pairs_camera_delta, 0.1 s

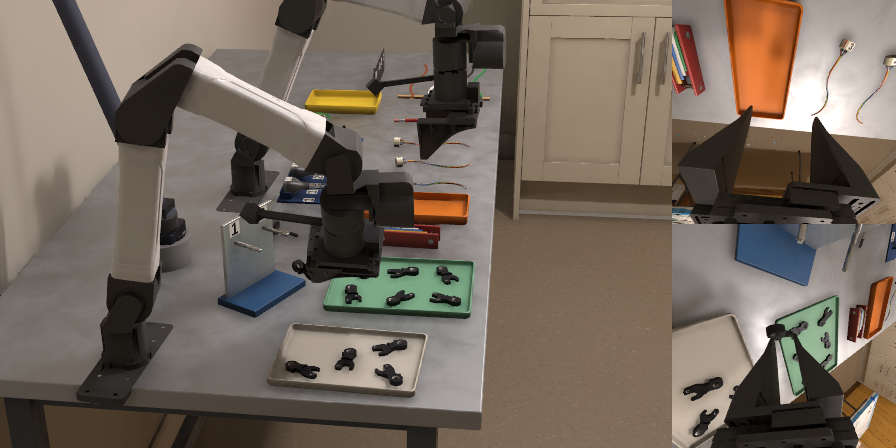R -28 66 1614, 5 53 85, 11 -85 52, 24. L 161 -140 1979, 7 90 43, 22 -43 88, 75. Camera 827, -2 -91 -42

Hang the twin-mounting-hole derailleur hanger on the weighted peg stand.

R: position x=+3 y=-9 z=+8 rotation rx=+0.5 ry=+0.2 rz=+10.6 grip=-10
